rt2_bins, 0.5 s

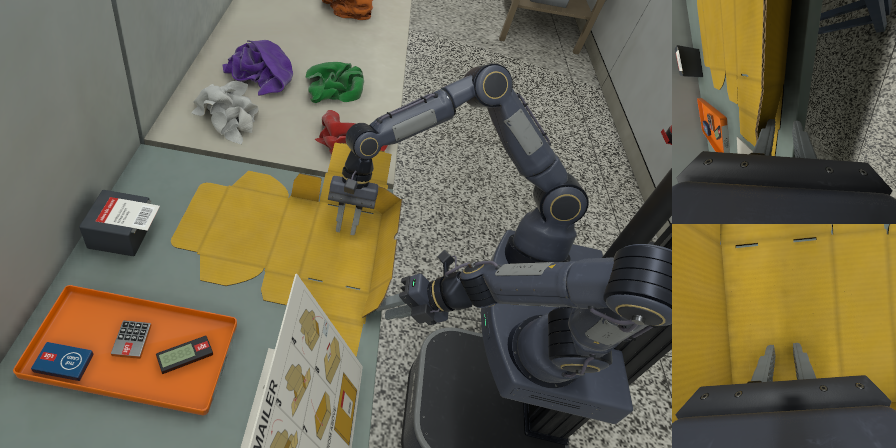R 556 -38 17, -1 35 -94, 100 3 0, 25. L 429 181 32, 70 -2 -71, -71 -3 -70, 25. Base. Camera 515 831 958, 5 -68 -73, -97 -20 11

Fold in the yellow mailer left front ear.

0 128 128 128 128 128 128 196 168 110 146 107 141 109 198 128 128 128
